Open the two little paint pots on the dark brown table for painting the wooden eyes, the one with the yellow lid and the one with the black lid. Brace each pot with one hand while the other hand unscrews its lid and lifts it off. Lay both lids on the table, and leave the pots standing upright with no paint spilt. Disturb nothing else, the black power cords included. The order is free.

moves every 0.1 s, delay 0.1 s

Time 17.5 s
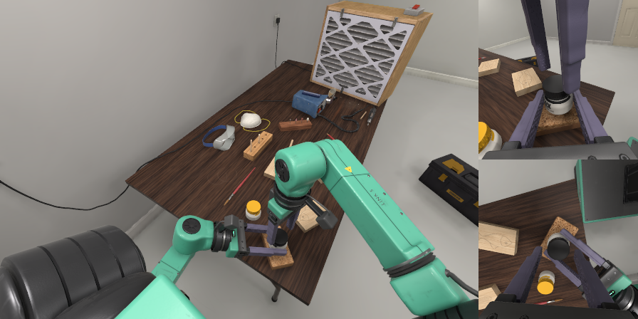C544 R527631319500600500419500441054e563580257 L530640319595531507508500400045e445611249

R501505499500500500500
R500501499
hold
hold
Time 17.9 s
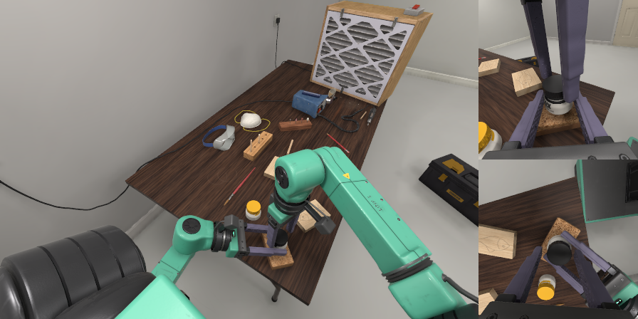C544 R527634319500600500419500441054e563580257 L530640319595531507508500400045e445611249

R500499499500500500460
R500499499500500500460
R500499499500500500460
R501499499500500500460
hold
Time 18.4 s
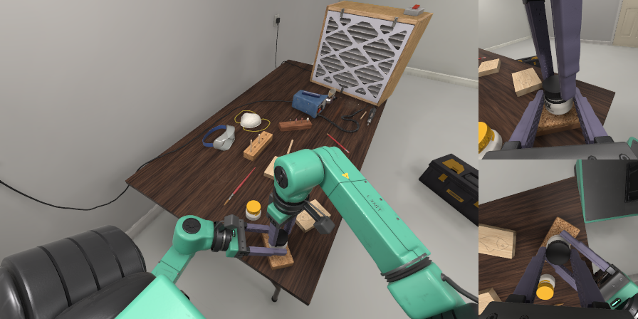C544 R527634319500600500419500441040e563580257 L530640319595531508508500400045e445611249

hold
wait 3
R501499500501489500500
R501499500501476500500
R501499499500463500500
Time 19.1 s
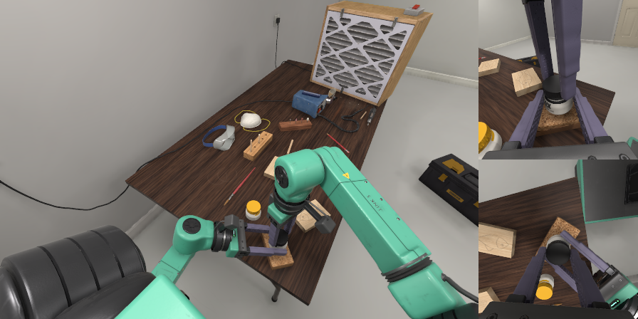C544 R527634319500600500427500432040e564580257 L530640319595531508508500400045e445611249

R500499499500452500500
R500499499501447500500
R500498499501446500500
R501498499500447500500
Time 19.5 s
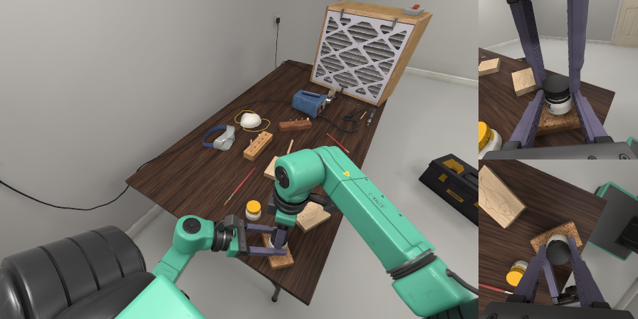C544 R527634319500600500489500401040e565577258 L530640319595531507508500400045e445611249

R501499499500447500500
R500499499500447500500
R500498499500447499500
R501498499500447500500 L500499499
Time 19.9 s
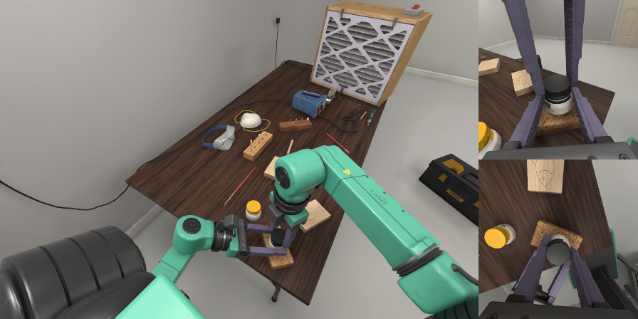C544 R527633319500600500564500423040e566575258 L530640319595531507508499400045e445611249

R501499499500447500500e500499500
R501499499500446500500
R500499498500446499500
R501498499500447499500
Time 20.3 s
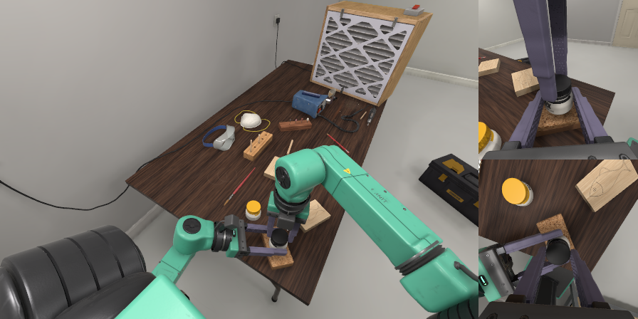C544 R527633319499600500600501494040e566574258 L530640319595531507508499400045e445611249

R501498499500447499500
R501499499500447499500
R501499499500447499500
R501498499500447499500
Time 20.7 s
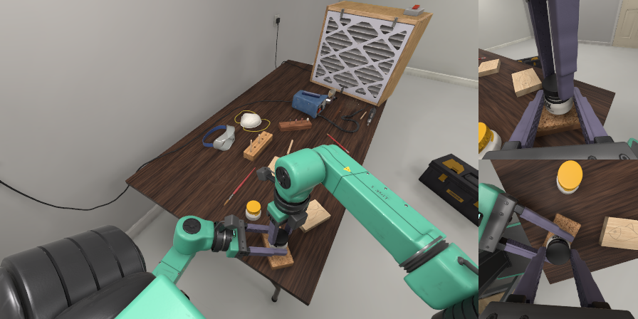C544 R527633319499600500574501568040e567572259 L530640319595530507508500400045e445611249

R501498499500447499500
R501499499500447499500
R501499499500447499500
R501498499501447499500
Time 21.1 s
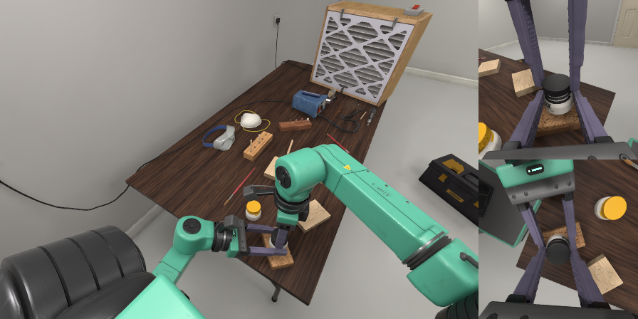C544 R527633319499600500503500600040e567570259 L530640319595531507508500400045e445611249

R501498499501447499500
R501499499500446499500e499500500
R501499499500446499500
R500499499501447499500
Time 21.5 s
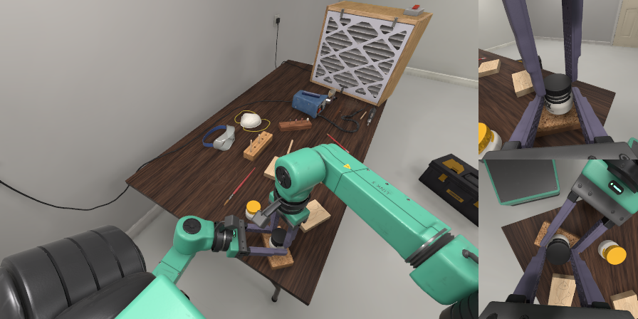C544 R527633319500600500429500571040e567569259 L530640319595531507508500400045e445611249

R500498499501447500500
R500498499500447500500
R501498499500451500500
R500496499500469500500
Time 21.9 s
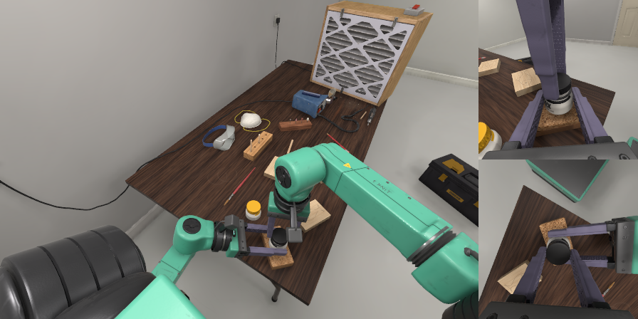C544 R527633319500600500400500499040e568567260 L530640319595531507508500400045e445611249

R500494499
R500495499
hold
hold
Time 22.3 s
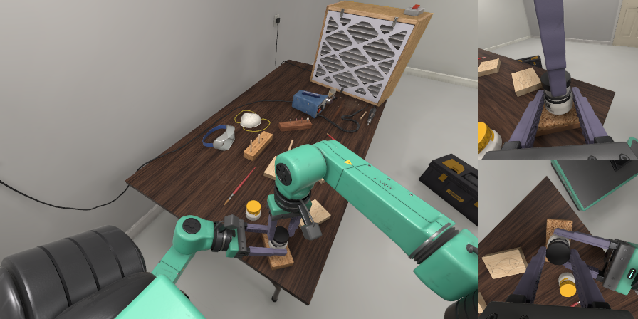C544 R527631319500600500402500481040e568566260 L530640319595531507508500400045e445611249

hold
R501491499500502500500 L493498503500499500500
R505484500500504500500 L484498507500497500500
R520489502500507500500 L475497512500496500500
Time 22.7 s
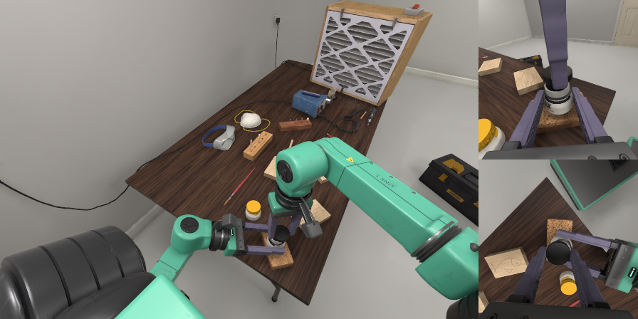C544 R528628319500600500401500484040e568565260 L526640321595531509510500400045e444611249

R535501504500510500500 L467496517500495500500
R544510506500512500500 L463497520500494500500
R544518506501512500500 L462497523501493500500e495498502
R535528504501512499500 L462497526501492500500
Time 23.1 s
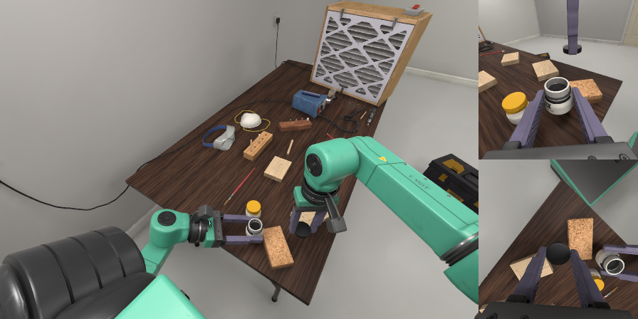C544 R545632322499600500400499501040e574566256 L511639330593531518518500402045e440609250

R525536502500512499500 L463497528500492500500
R514537501500510499500 L464498530500492500500
R505533501501507500500 L466498532500491500500
R501524500501505500500 L468498534500491500500
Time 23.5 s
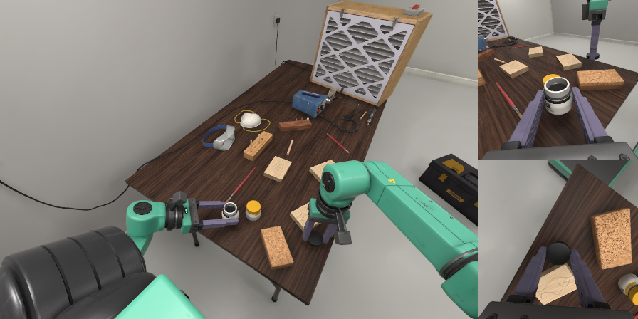C544 R552647323500600499401500516040e573573256 L495638343591531529530500405045e437609255

R500515499501504500500 L469499535500491500500
R499507498 L471504535501491500500
L474510532501491501500
L483517521500494501500
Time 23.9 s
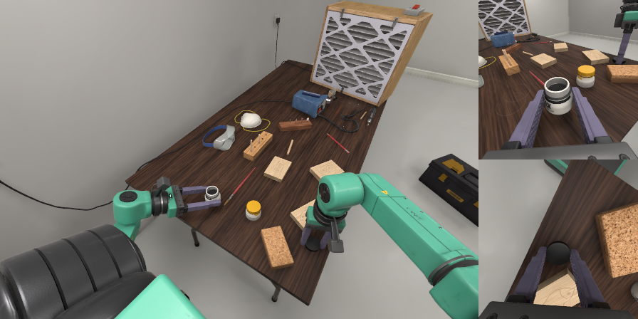C544 R552652323500600500402500519040e572575255 L482640359586531540542500409045e436610264

L492522510500497500500
L498519502
L500513499
L500507498500500501500
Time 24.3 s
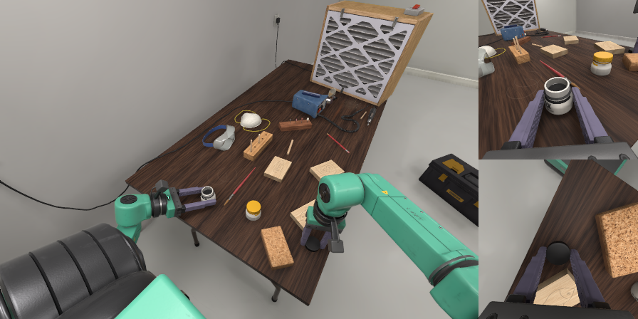C544 R552652323500600500402500519040e572575255 L480648361585530542544500410045e438611267

hold
hold
hold
R500499499500500500514 L500498499500500500520
hold
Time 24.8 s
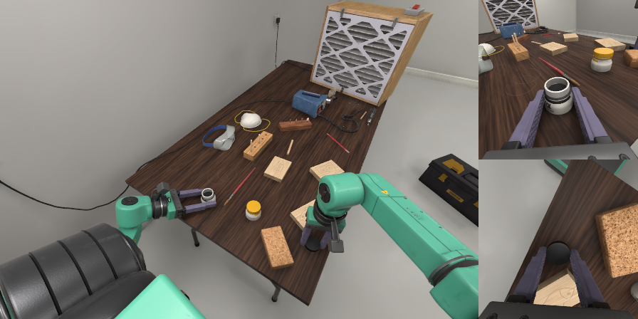C544 R552652323500600500402500519040e572575255 L480649361585531542544500410045e438611267

hold
hold
hold
hold
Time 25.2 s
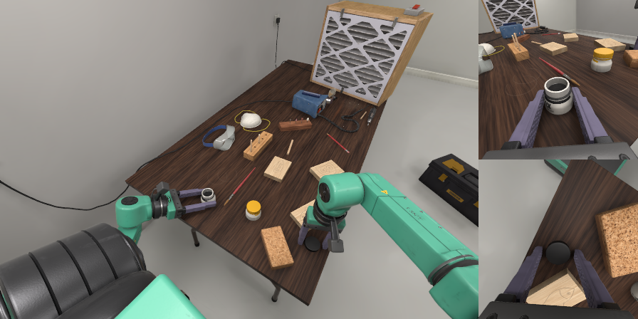C544 R552652323500600500402500519054e572575255 L480649361585531542544500410065e438611267

hold
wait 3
R500496499500502500500 L497497498
R500491499500505500500 L491493495
R501485499500509500500 L483487490
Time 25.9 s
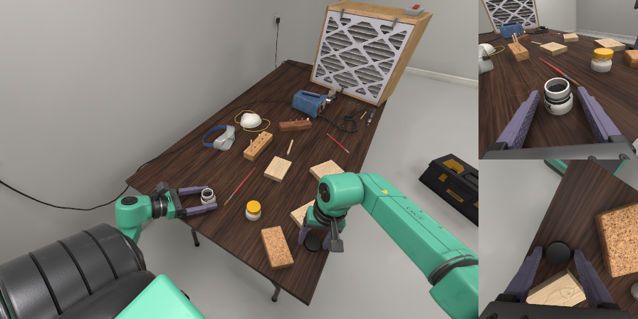C544 R552651323500600500402500521054e572574255 L479648361585531542544500410065e437610266

R500478499500513500500 L475481486e490495487
R498474498500516500500 L475477482e491494483
R496474497500517500500 L482476478
R491477497500518500500 L501481478500499500500
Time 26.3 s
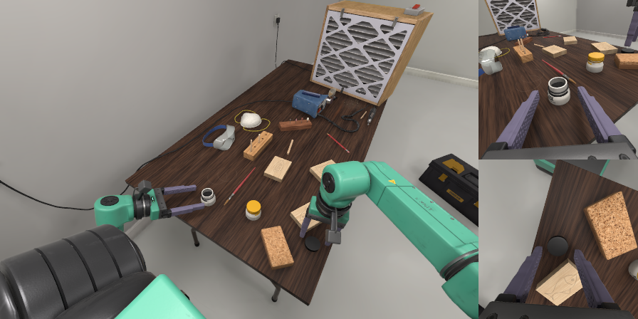C544 R552641323500600500409500541054e575570255 L469640355585531542545500411065e433607258

R484480496500518500500 L525491480
R479483495500518500500 L539497483501498499500
R475486495500518500500 L543499483501498499500
R473487495500518500500 L542499483500499500500
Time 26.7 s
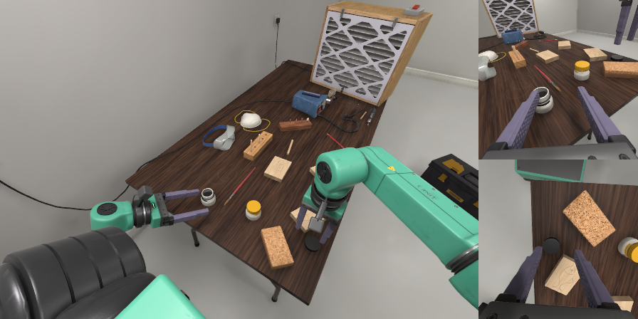C544 R544633322500600500423500564054e574567257 L480637347584531545547500412065e439608248

R473486495500518500500e491501504 L540499484500499500500
R474486495500518501500e491502504 L534499486500499499500
R475488495500517501500e491498505 L526499489500499499500
R479490495500515500500 L516499493
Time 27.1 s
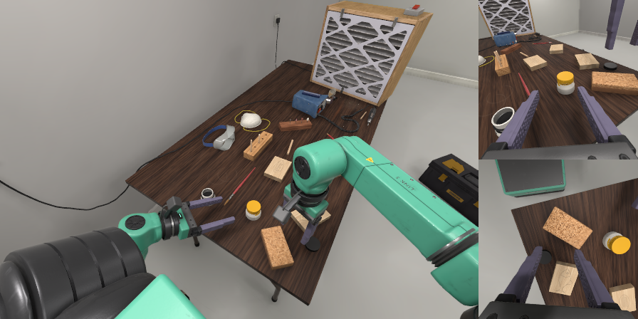C544 R532628320500600500444500583054e570567259 L496637341583531547549500413065e445608241

R484492496500511500500
R490494497500506500500
hold
hold
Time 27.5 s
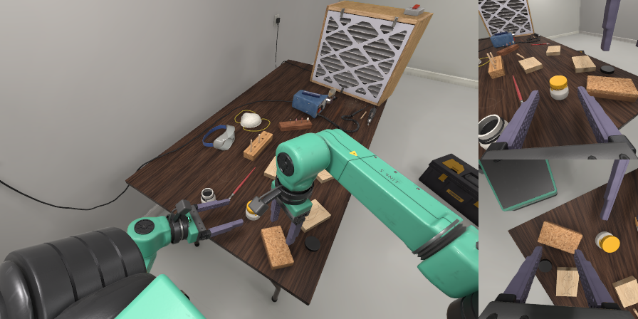C544 R526625319500600500456500590054e568565260 L499637340583531547549500413065e446608240

hold
R500499499500512500500 L506503502
R500499499500525500500 L513509506
R500499500500537500500 L521515511
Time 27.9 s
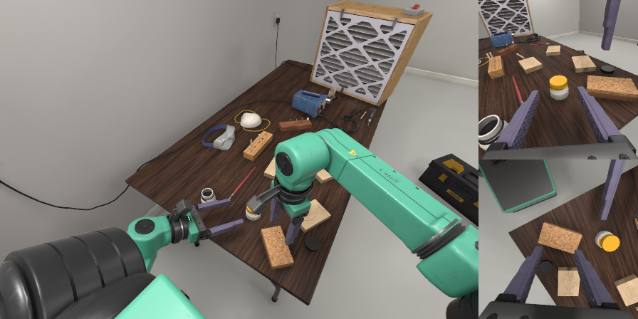C544 R526624319500600500467500595054e568566260 L501638341583531547549500413065e447609242

R500500500500547500500 L526518514
R500500499500552500500 L526518513
R500499498501554500500 L522515511
R500499498501554500500 L517511508
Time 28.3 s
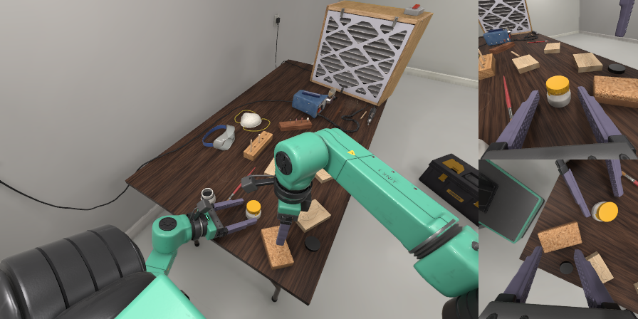C544 R526625319500600500537500593054e568566260 L511646347583531546549500413065e452613249

R500499498500550500500 L512508505
R500499499500531500500
L501500500
R500499499500501500500 L500499499
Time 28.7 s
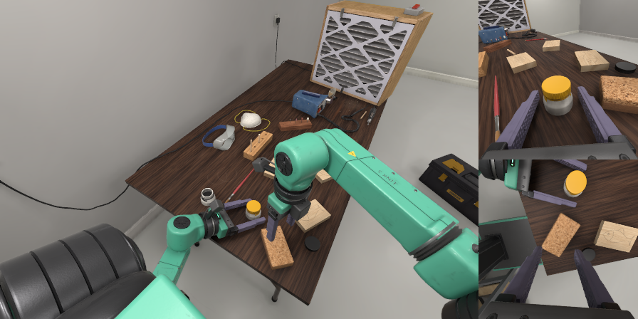C544 R526625319500600500582500557054e567567260 L515649349583531547549500413065e454614252

hold
L500499499500500500460
L500499499500500500460
L500499499500500500460
L500499499500500500460
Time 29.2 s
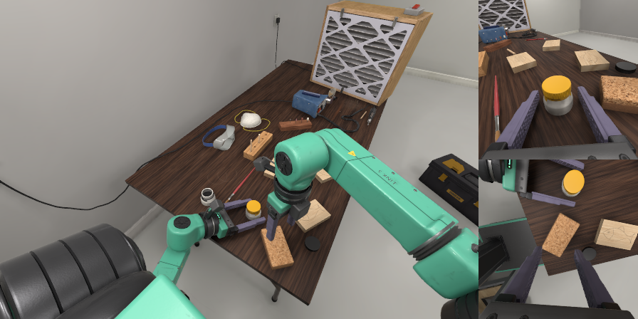C544 R526625319500600500582500558054e567567260 L515649349583531547549500413045e454614252

L500499499500500500490e504500499
Re499504499 L500499499501500500490
L500499499501500500490
hold
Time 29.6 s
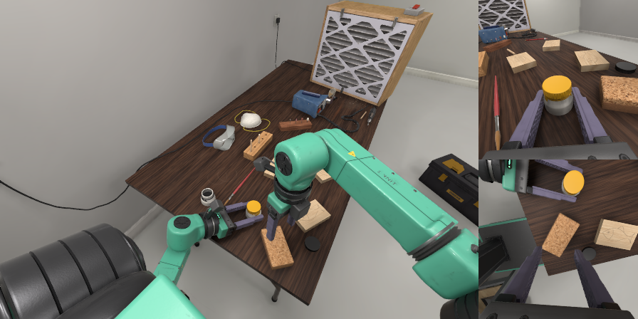C544 R526625319500600500582500558054e567568260 L515649349583531547549500413045e455615251

hold
hold
hold
R500499499500508500500 L500491499
R500499499500518500500 L501482497
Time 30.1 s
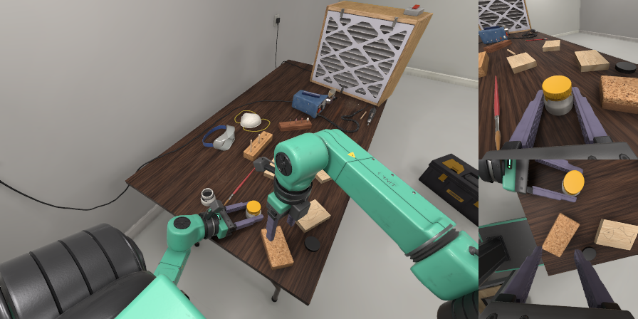C544 R526625319500600500584500554054e567568260 L515648349583531547549500413045e454614251

R500499498500528500500 L506475488500504500500
R500499498500537500500 L511474477500509500500
R501499498500543500500 L517483464500513500500
R501499499500545500500 L522494455500516500500
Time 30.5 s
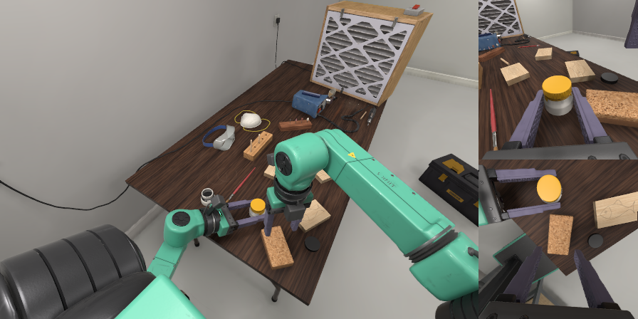C544 R526625319500600499600500504054e567569259 L520639340587532537539500408045e449612248

R500499499501545500500 L523500454500518499500
R500499499501546500500 L521502457500517499500e498498496
R500500499500546500500 L516502466500513500500
R500500499500546500500 L510501477500509500500
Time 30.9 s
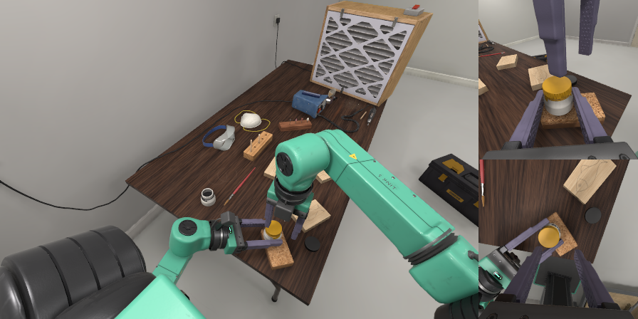C544 R526625319500600500579500439054e567570259 L529640322594531516517500401045e448611245

R500499499500546500500 L505500488
R500499499500546500500e497506500
R500499499500546500500
R500499499500545500500
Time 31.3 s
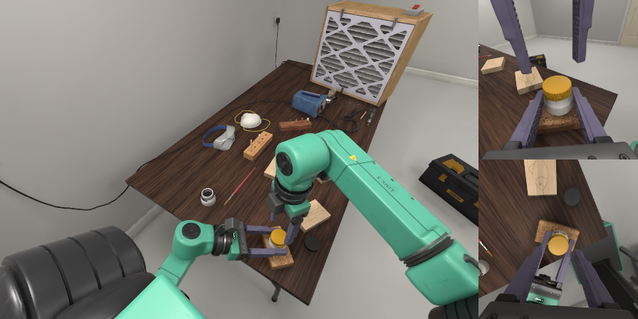C544 R526625319500600500522500402054e566572259 L530640319594531513513500401045e447611245

R500499498500545500500
R500499498500546500500
R500499499500544500500
R500499499500540500500
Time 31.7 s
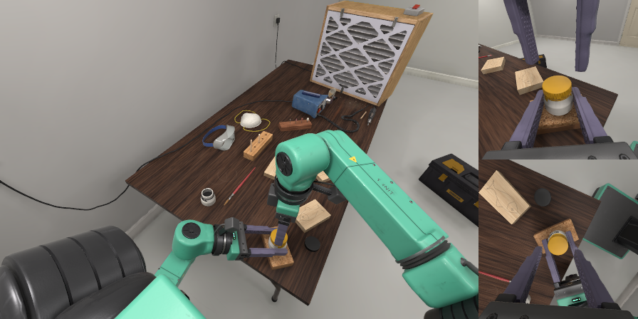C544 R526625319500600500455500410054e566574259 L530640319594531513513500401045e447611245

R500500499500530500500
R500500499500518500500
R500499499500508500500
hold
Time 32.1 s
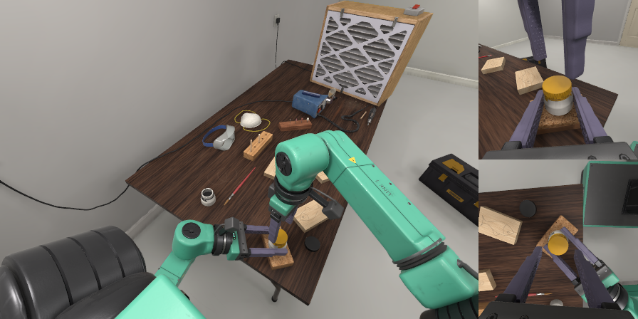C544 R526625319500600500430500429054e565575259 L530640319594531513513500401045e447611245

R500499499500500500500
hold
R500500499500500500500
R500503499500503500500
R501506499500506500500
R501511499500508500500
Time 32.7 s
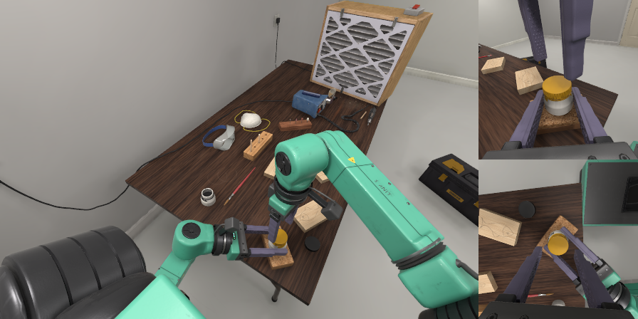C544 R526626319500600500428500431054e565575259 L530640319594531513513500401045e447611245

R501516499500509500500
R500516499
R500513499
R500507499
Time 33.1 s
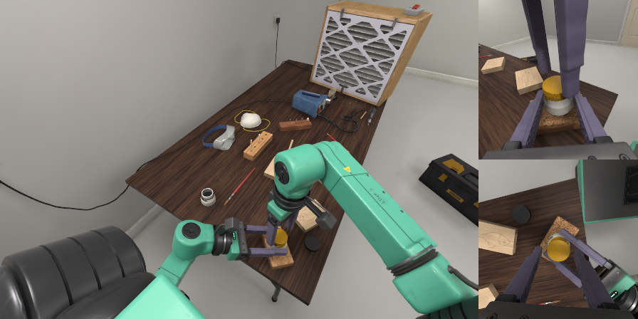C544 R527632319500600500421500438054e564578258 L530640319594531513513500401045e447611245

hold
hold
hold
R500499499500501500460
R500499499500501500460
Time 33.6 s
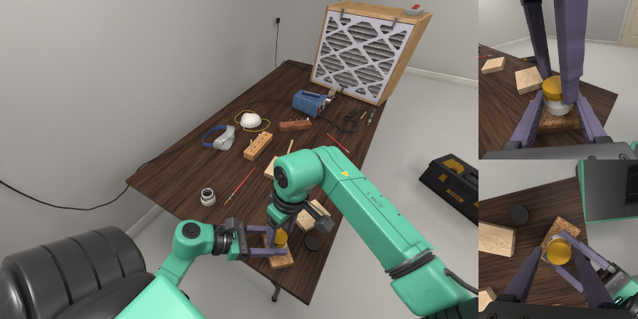C544 R527634319500600500421500439054e564578258 L530640319594531513513500401045e447611245

R500499499500500500460
R501499499501500500460
hold
hold
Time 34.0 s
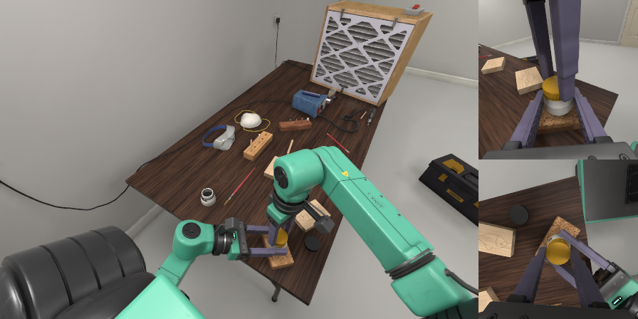C544 R527634319500600500421500439040e564578257 L530640320594531513513500401045e447611245

hold
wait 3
R500499499500489500500
R500499499500476500500
R500499499501462500500e501499500
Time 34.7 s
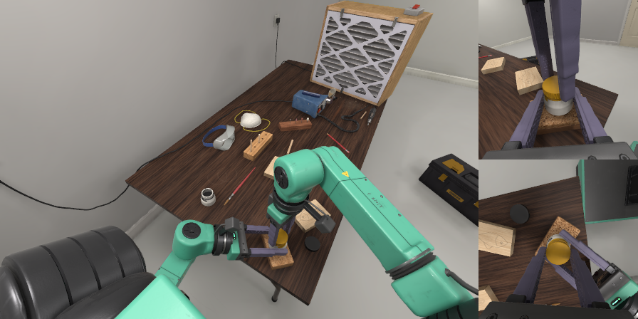C544 R526634319500600500429499430040e564578258 L530640320594531513514500401045e447611245

R501499499501452500500
R501499499500448500500
R501499499500447499500
R500499499501447500500
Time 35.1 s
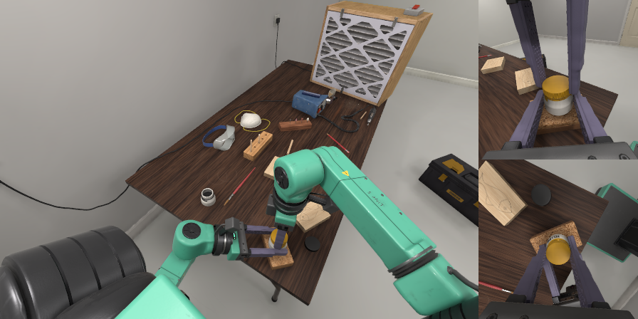C544 R526634319500600500492500400040e565576258 L530640320594531513514499401045e447611246

R501499499500447500500
R501498499500447500500
R501499499500447500500
R500499499501447500500
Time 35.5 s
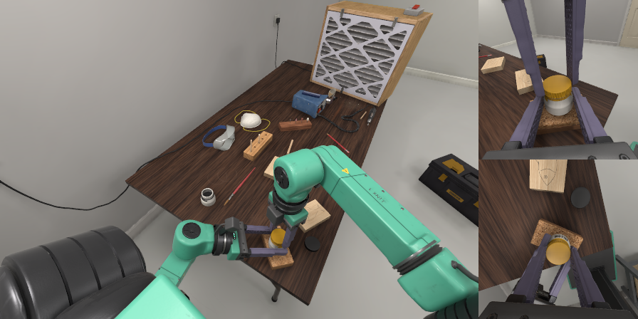C544 R526634319500600500567500425040e566574259 L530640320594531513514499401045e447611246

R501499499501447499500
R501499499500447499500
R501499500500447499500e498499501
R500499500500447500500
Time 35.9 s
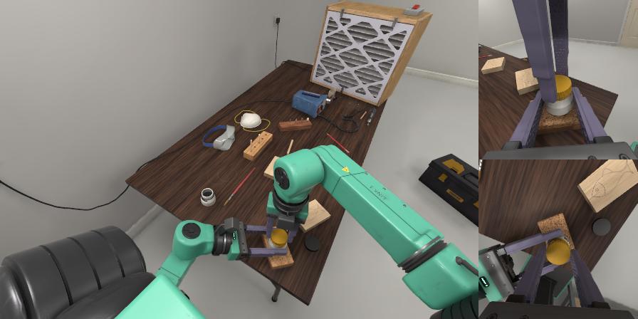C544 R527634319500600500600500496040e566572259 L530640320594531513514499401045e447611246

R500499499500447500500
R501499499501446499500
R501499499501446499500
R501499499500447499500
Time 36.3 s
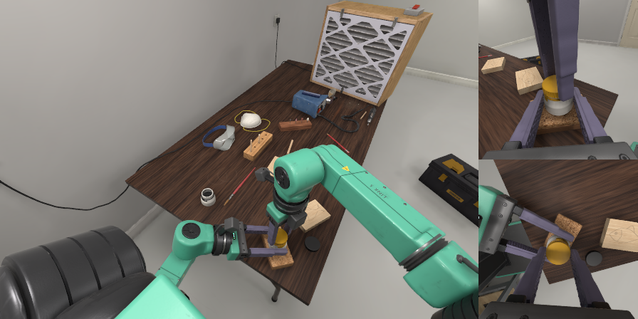C544 R527633319499600500571500570040e567571259 L530640320594531513514500401045e447611245

R500499500500447499500
R500499500500447500500
R500498499501447500500
R500498499501447500500
